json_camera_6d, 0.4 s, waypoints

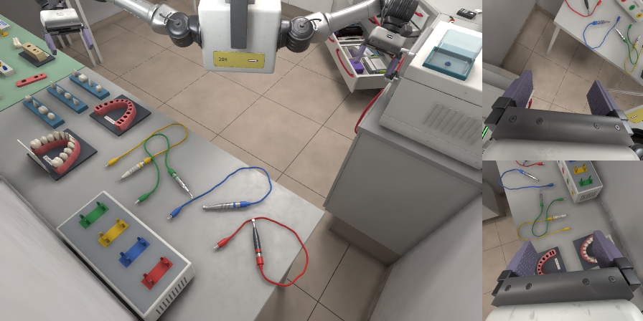R -521 -353 907, 36 92 13, -76 37 -54, 94. L 421 -303 935, -37 90 24, -92 -39 5, 94. Base. Camera 1688, 1 -62 -79
{"right": {"position": [-0.521, -0.353, 0.907], "rotation": [0.546, -0.101, -0.832, -0.756, 0.369, -0.541], "gripper": 0.094}, "left": {"position": [0.421, -0.303, 0.935], "rotation": [-0.140, 0.200, -0.970, -0.918, -0.394, 0.051], "gripper": 0.094}, "base": [0.000, 0.000, 0.000]}

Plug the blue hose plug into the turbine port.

{"right": {"position": [-0.521, -0.353, 0.908], "rotation": [0.546, -0.099, -0.832, -0.755, 0.371, -0.540], "gripper": 0.094}, "left": {"position": [0.421, -0.304, 0.936], "rotation": [-0.140, 0.200, -0.970, -0.918, -0.394, 0.051], "gripper": 0.094}, "base": [0.004, 0.000, -0.020]}
